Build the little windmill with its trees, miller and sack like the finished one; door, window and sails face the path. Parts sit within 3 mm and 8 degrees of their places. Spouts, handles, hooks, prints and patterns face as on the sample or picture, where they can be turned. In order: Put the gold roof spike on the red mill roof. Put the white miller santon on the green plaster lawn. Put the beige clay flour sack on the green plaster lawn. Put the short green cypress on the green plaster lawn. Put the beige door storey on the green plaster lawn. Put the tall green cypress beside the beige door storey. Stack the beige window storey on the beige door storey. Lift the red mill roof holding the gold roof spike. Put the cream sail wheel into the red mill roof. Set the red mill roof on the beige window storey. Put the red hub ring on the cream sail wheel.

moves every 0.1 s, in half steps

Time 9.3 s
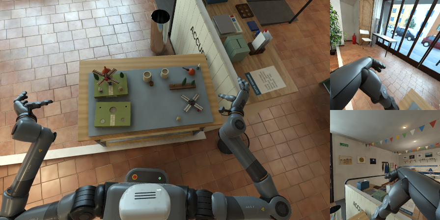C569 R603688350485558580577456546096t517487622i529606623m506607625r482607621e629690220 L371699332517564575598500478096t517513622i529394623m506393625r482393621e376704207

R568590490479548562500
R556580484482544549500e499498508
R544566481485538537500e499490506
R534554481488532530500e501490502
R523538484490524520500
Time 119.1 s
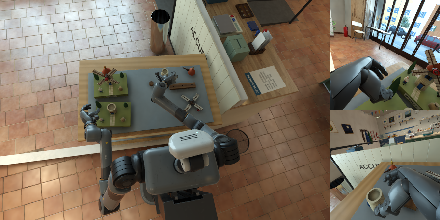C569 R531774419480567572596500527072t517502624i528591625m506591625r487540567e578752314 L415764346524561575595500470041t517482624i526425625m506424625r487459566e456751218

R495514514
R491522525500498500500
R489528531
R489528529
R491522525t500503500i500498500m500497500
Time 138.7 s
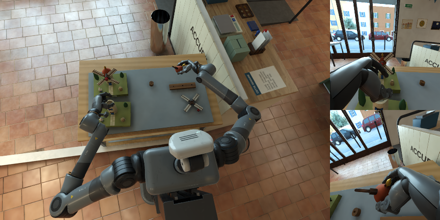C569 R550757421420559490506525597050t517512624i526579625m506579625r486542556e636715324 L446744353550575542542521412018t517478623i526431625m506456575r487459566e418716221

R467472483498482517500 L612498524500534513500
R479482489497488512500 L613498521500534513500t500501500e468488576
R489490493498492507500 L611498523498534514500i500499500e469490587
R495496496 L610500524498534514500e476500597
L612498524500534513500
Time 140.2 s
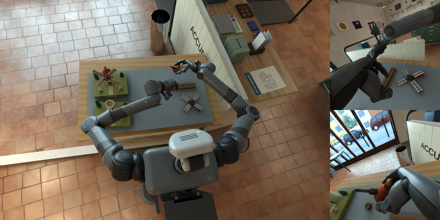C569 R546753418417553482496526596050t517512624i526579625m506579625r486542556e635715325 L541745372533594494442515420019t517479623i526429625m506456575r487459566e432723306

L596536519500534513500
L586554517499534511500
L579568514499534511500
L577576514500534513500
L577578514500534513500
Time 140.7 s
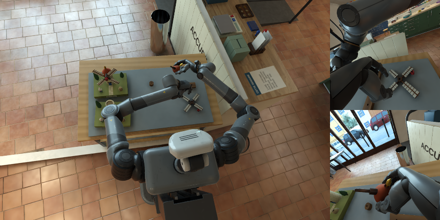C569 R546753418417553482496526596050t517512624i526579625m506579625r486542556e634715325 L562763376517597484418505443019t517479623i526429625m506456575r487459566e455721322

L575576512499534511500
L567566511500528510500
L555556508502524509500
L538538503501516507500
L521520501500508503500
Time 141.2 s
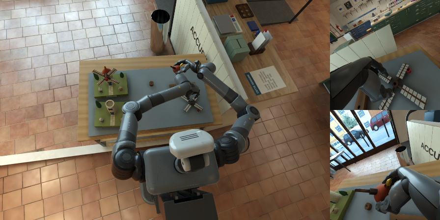C569 R546753418417553482496527596050t517512624i526579625m506579625r486542556e635715325 L577778378504598481407496463019t517479623i526429625m506456575r487459566e479719326

L508508501500504500500
hold
hold
hold
hold
L502506499
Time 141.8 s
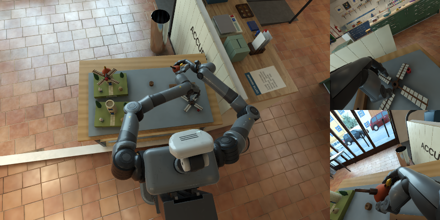C569 R546753418417553482496526596050t517512624i526579625m506579625r486542556e634715325 L577778378504598481407497464019t517479623i526429625m506456575r487459566e481720326

L502512496
L505524491501502502500
L507534489e510506497
L508534491
L505530494
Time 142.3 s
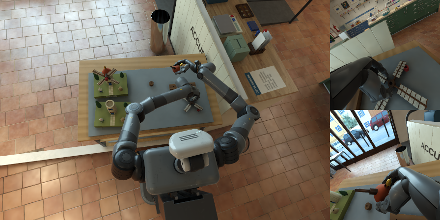C569 R546753418417553482496527596050t517512624i526579625m506579625r486542556e634715325 L579785377503598481406496465019t517479623i526429625m506456575r487459566e484721325

L502524496
L500518497
L500512497
L499506498t500498500i500503500
Lt500496500i500505500
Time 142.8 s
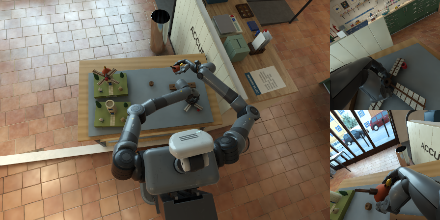C569 R546753418417553482496526596050t517512624i526579625m506579625r486542556e635715325 L579790376503598481406496465019t517478623i526430625m506456575r487459566e485723324

Li500505500
Lt500496501i500506500
Li500505500
Lt500496500i500506500
Lt500499500i500501500
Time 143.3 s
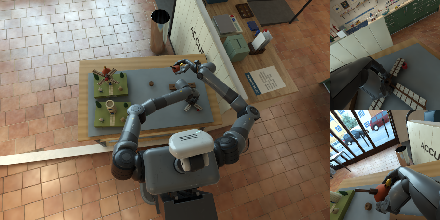C569 R546753418417553482496526596050t517512624i526579625m506579625r486542556e635715325 L579790376503598482406496465011t517474624i525437625m506456575r487459566e485723324

Lt500494498i499505498m500500499
L500498500t501489497i499510496m500500497r500500497
L500494500t501486496i499513495
L499488498m500500497r500500497
L499478498t503488497i499512496m500500497r500500497
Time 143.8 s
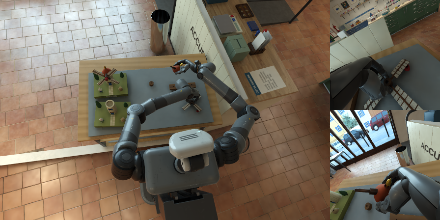C569 R546753418417553482496526596050t517512624i526579625m506579625r486542556e635715325 L579789376503598482406496465008t515471623i525438624m506456572r487459564e484723324

L500472500m500500497r500500497
L500476500m500500497
L500484500m500500497r500500497
hold
Lm500500497r500499497
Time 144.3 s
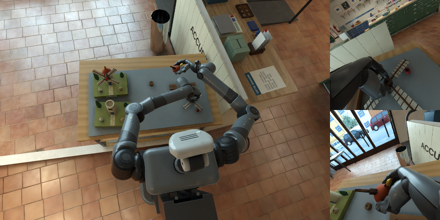C569 R546753418417553482496526596050t517512624i526579625m506579625r486542556e635715325 L579783376503598482406496465008t515472623i525438624m506456568r487459559e483721325

hold
L500498497t504488497m500500497
Lr500499499
hold
hold
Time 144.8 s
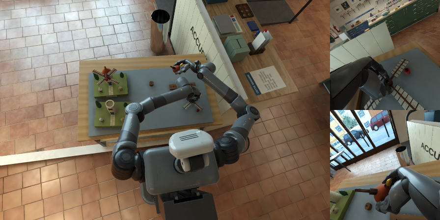C569 R546753418417553482496526596050t517512624i526579625m506579625r486542556e635715325 L579783376503598482406496465008t516472623i525438624m506456564r487458557e483721325

Rt504528494i499486498 L494490499502500499500
L489476499502498496500
L480450498501494492500
L471424495503492488500
L461400495505488484500e416482499
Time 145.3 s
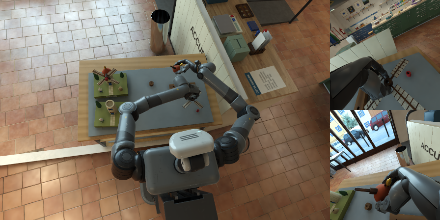C569 R546753418417553482496527596050t518513623i526579625m506579625r486542556e635715325 L575773376509598484408502462008t516472623i525438624m506456564r486458557e473720326

L455386494504486482500
L452380494505488481500
L452382494505488481500
L452382497504486482500
L449388499504486482500
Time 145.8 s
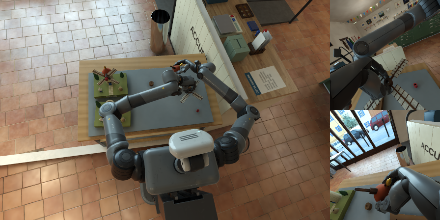C569 R546753418417553482496527596050t518513623i526579625m506579625r486542556e634715325 L563740375529595492416521450008t516472623i525438624m506456564r486458557e451715322

L440408511505488481500
L428432525504488479500
L412458543504486479500
L400480557505486481500
L395496566505486481500
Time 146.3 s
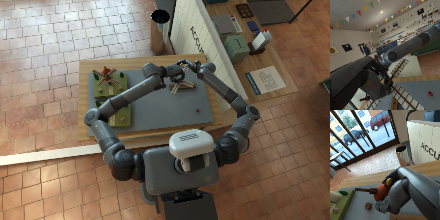C569 R546753418417553482496526596050t518513623i526579625m506579625r486542556e634715325 L542724384547588502429539442008t516472623i525438624m506456564r486458557e436716313

L397502570507486479500e465510464
Rt502527495m500486496 L417510572506486478500
L445518573506486478500
L481528570505486481500
L513536563506488485500
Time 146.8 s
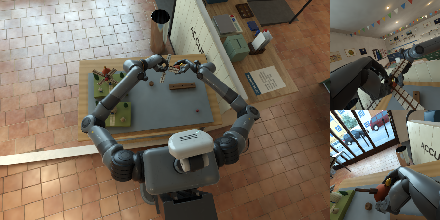C569 R545753418417553482496526596050t518513624i526579625m506579625r486542556e634715325 L523727404562577513446555436008t516472623i525438624m506456564r486458557e434721308

L528536546504492489500
L531530527502494493500
L521520511
R499498498 L511512504
hold
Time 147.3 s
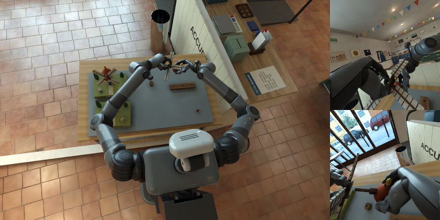C569 R546753418417553482496526596050t518513624i526579625m506579625r486542556e634715325 L529734412566573518452559435008t516472623i525438624m506456564r486458557e441726311

hold
hold
hold
Rt501528495i499486498
hold
hold
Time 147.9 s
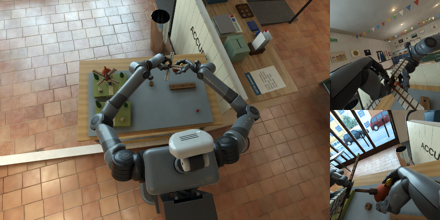C569 R546753418417553482496526596050t516513624i526579625m506579625r486542556e634715325 L529734412566573518452559435008t516472623i525438624m506456564r486458557e441726311

L500500500
L500500503
L501500504
L502502506
L504504505
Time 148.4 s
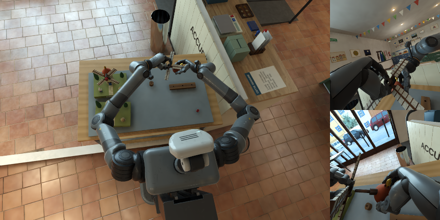C569 R546753418417553482496526596050t516513624i526579625m506579625r486542556e634715325 L530735413566573518452559435008t516472623i525438624m506456564r486458557e442726312

L505506504
L507508502
L507508502
L510510503502502499500
L511514504504502499500
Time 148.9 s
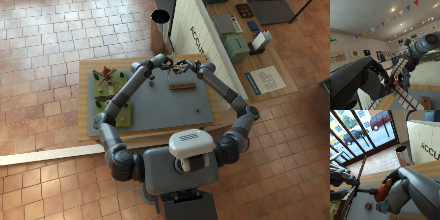C569 R546753418417553482496527596050t516513624i526579625m506579625r486542556e634715325 L532737414566573518452559436008t516472623i525438624m506456564r486458557e444726313

Rt504528495i499486498 L512516506504502499500
L514516505503502500500
L512516506503502500500
L514514505504504499500
L510512503
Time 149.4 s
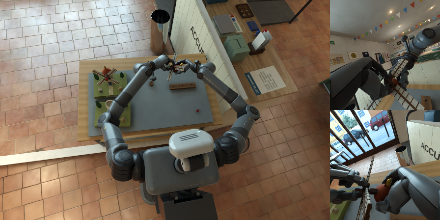C569 R546753418417553482496527596050t517513624i526579625m506579625r486542556e634715325 L535742416567572519450562439008t517472623i525438624m506456564r486458557e449729314

L504508502503502500500
L503502500
hold
L500500500
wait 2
L499498498t503491498i499509497m500499499
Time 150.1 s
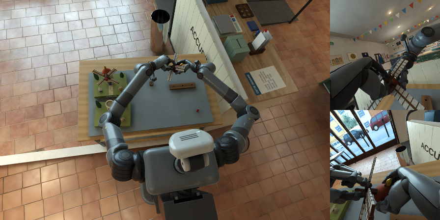C569 R546753418417553482496527596050t517513624i526579625m506579625r486542556e634715325 L536743416567572519450562440008t517472623i525438624m506456564r486458557e450729314

Lt501497499i500503499m500500499
Lt500501500i500499500m500501500
Lt500501500i500499500m500501501
Lt500502500i500498500
L499498498t500502500i500498500
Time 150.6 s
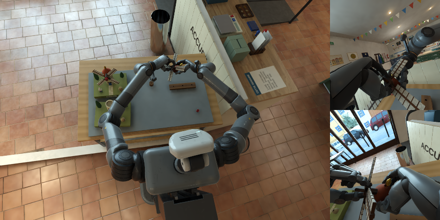C569 R546753418417553482496527596050t517512624i526579625m506579625r486542556e634715325 L536742416567572519450562440012t517474623i525436625m506456564r486458557e450729314

L496496498t500502500i500498500
L495494496
L489486493
L481476489t500499500i500498500m500500501r500501501
L476468488t500499500m500500505r500501505e469486493
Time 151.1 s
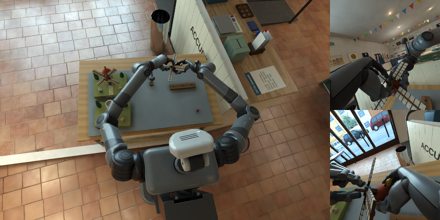C569 R546753418417553482496527596050t517512624i526579625m506579625r486542556e634715325 L533738414567572519450562440014t516475623i525434625m506456565r487458557e447728313

L471466489t501500500i500498500m500500506r500502506
L477472493m500500506r500502506
L486482495t500501500m500500506r500501505
L495492496r500500504
hold
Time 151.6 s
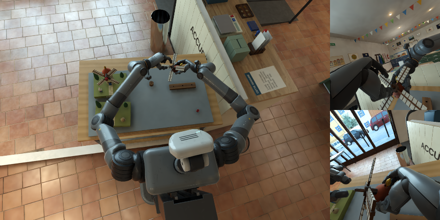C569 R546753418417553482496526596050t517512624i526579625m506579625r486542556e634715325 L528733413567572519450562440015t517476623i525432625m506457574r487460566e442726312

L500500500
hold
Li500499500
Lt500504501i501494501m500500504
Lt500515502i502482503m500497521
Lt500528501i502473501m500477542
Lt500532498i503469497m500444544
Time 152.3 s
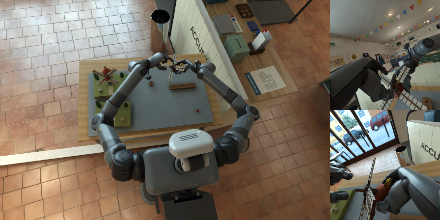C569 R546753418417553482496526596050t517512624i526579625m506579625r486542556e634715325 L528733413567572519450562440038t517489626i527415627m506454596r487460566e442726312

Lt500524496m500446529
Li501488497m500462510
Lm500481500
hold
hold
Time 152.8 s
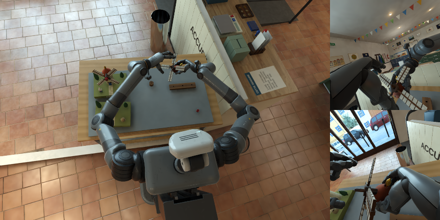C569 R546753418417553482496526596050t517512624i526579625m506579625r486542556e634715325 L528733413567572519450562440096t517513622i529393623m506395625r487460566e442726312

hold
hold
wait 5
Rt502528495i499486498 L494496492500500503500t500493502i500502501m500502500
L487490480496500505500t500486502i499507502m500507500
L478482462496502508500t500482502i499511502m500512500
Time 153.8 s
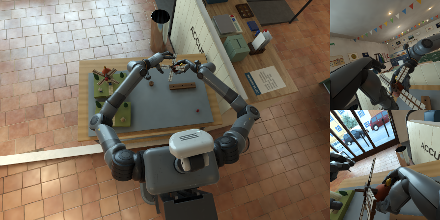C569 R546753418417553482496527596050t517512624i526579625m506579625r486542556e634715325 L527732411566573518449561439095t517507623i529396624m506395625r487460566e440725311

L477474444494504512500i499512501m500512500
L496474430491504515500t500489500i499510500m500512500
L522480420489504516500t500488500i499509499m500512500
L555488417491504517500t500486500i499509500m500512500
L580494418492504516500t500487500i499510500m500512500
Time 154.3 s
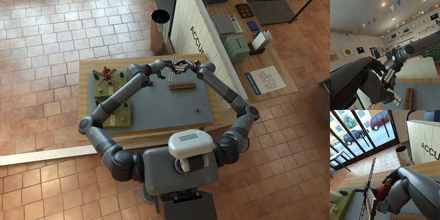C569 R545753418417553482496526596050t517512624i526579625m506579625r486542556e634715325 L529727392555583511439549437055t517486624i527413625m506415625r487460566e430720306

L592498419491506515500i499511500m500512500
L596498418491506515500t500499500i499510500m500511500
L594498422492504516500t500498500i500505500m500505500
L594504422492504516500i499506500m500503500
L589516431491504515500t500496499i500502499m500502499
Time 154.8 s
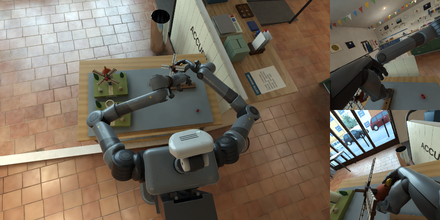C569 R546753418417553482496526596050t517512624i526579625m506579625r486542556e634715325 L555727369542591502430534437035t517479624i526426625m506428625r487460566e440721314

L581532445491504515500t500499500i500503500m500501500
L570560466492504516500
L562584482492504516500t500501500i500501500
L554600494491504515500
L550610502491504515500
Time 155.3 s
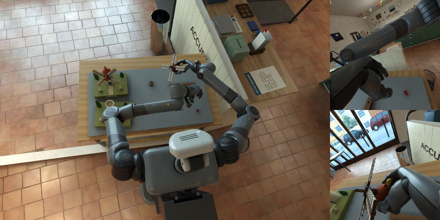C569 R546753418417553482496526596050t517512624i526579625m506579625r486542556e634715325 L574746360528596492424517437032t517477624i526429625m506429625r487460566e457724320

L549612505492504516500
L550610502494504515500
L544598501494504512500
L535580503495502509500e552506502
L522554503495500506500
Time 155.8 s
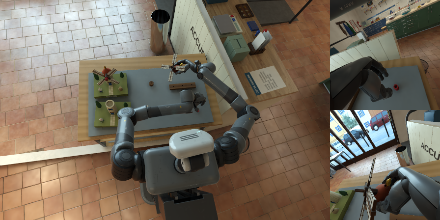C569 R546753418417553482496526596050t517512624i526579625m506579625r486542556e634715325 L586774361515598485420502439032t517477624i526429625m506429625r487460566e474728322

L511530501498500504500
L504512499
hold
hold
hold
hold
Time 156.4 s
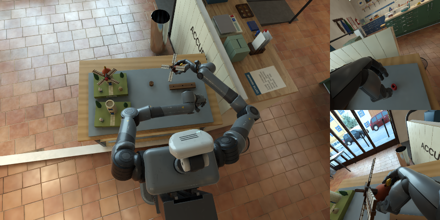C569 R546753418417553482496526596050t517512624i526579625m506579625r486542556e634715325 L587778361513598484420500439032t517477624i526429625m506429625r487460566e477729321

L502508499
L502518496
L505532491500502500500
L507542489
L505540491
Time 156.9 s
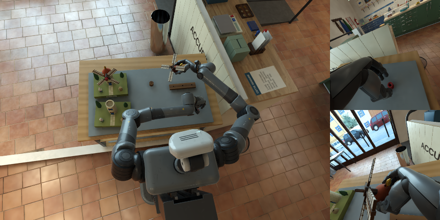C569 R546753418417553482496526596050t517512624i526579625m506579625r486542556e634715325 L589785359513598483420500440032t517477624i526429625m506429625r487460566e478731320

L504532492502500499500t500497500i500502500m500503500
L504520495t500495500i500505500m500505500
L500512497m500506500
Lt500496500i500505500m500505500
Lt500496500i500505500m500505500
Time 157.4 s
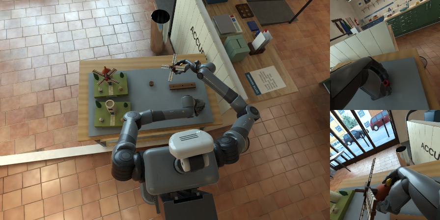C569 R546753418417553482496526596050t517512624i526579625m506579625r486542556e634715325 L589789358513598484420501440022t517473624i525434625m506434625r487460566e479733318

Li500505500m500505500
Rt504528495i499486498m499487497 Lt500496500i500505500m500505500
Lt500496500i500505500m500505500
Lt500496500i500505500m500505500
L499498498t500501500i500505500m500505500
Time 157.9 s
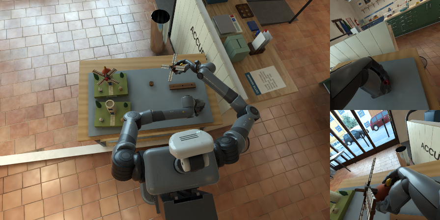C569 R546753418417553482496526596050t517512624i526579625m506579625r486542556e634715325 L589789358513598484420501440011t517468624i525440625m506440625r487460566e479733318

L499492498t501495498i500502499m500501499
L497480500t501487496i500505498m500504498r500500498
L498470501t502478492i499507496m500506496r500500497
L500474500i499509496m500508496
L502484499i499511496m500509496r500500497
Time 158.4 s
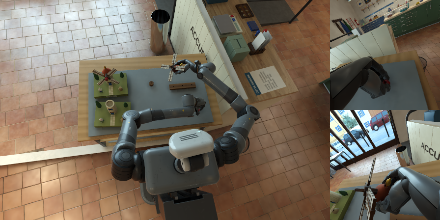C569 R546753418417553482496526596050t517512624i526579625m506579625r486542556e634715325 L589784358513598484420501440007t517465622i525441624m506441624r487460564e478732319

L500492500t502489497i499508497m500507497r500500497
Lt502487496i499510497
Lt502485495m500508496r500500497
Lt502482494i499511496m500509496
Lr500499497
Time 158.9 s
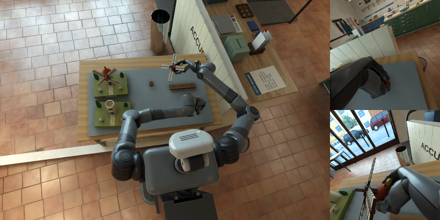C569 R546753418417553482496526596050t517512624i526579625m506579625r486542556e634715325 L589783358513598484420501440007t517465623i525441625m506442624r487460560e478732319

hold
Lr500499498
hold
L499498498
L500490497500498500500r500499499
L499476496500494497500
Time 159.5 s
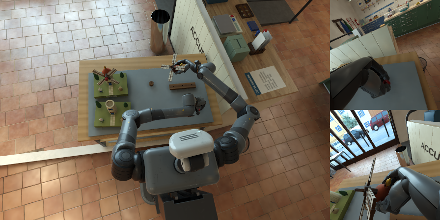C569 R546753418417553482496526596050t517512624i526579625m506579625r486542556e634715325 L589783358513598484420501440007t517465623i525442624m506442624r487458557e478732320

L498452491502490493500
Rt502528495i500486498 L496428488503486490500
L495406484503480488500e476496501
L495392481502476486500
L498384481503476485500
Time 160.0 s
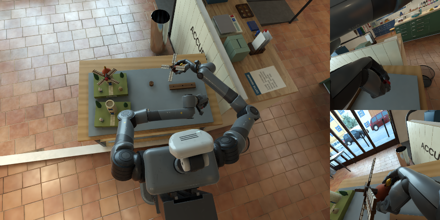C569 R546753418417553482496526596050t517513624i526579625m506579625r486542556e634715325 L589761355525596489431510428007t517465623i525442624m506442624r486458556e472732319

L497384482503476485500
L492390486503476485500e492486509
L484400492503476485500e490480513
L466422511502476486500
L448446530502476486500
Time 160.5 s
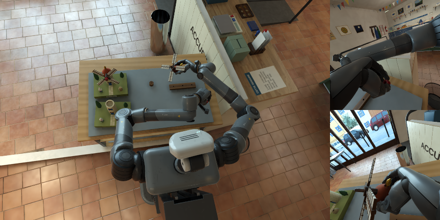C569 R546753418417553482496526596050t517513624i526579625m506579625r486542556e634715325 L585733354540591500453521414007t517465623i525442624m506442624r486458556e469729320

L428472548503478485500
L417490562503478485500
L407500569503476485500
L406502571503474485500
L408502571503476485500
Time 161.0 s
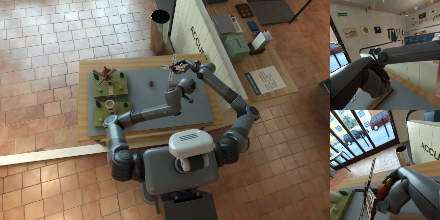C569 R546753418417553482496526596050t517513624i526579625m506579625r486542556e634715325 L562729371552584513477529407007t517465623i525442624m506442624r486458556e454735311

L411502571503476485500e453512463
L411502574503476485500e461510467
L415502576503474485500e474512472
L420502580503474485500
L430502582505474484500
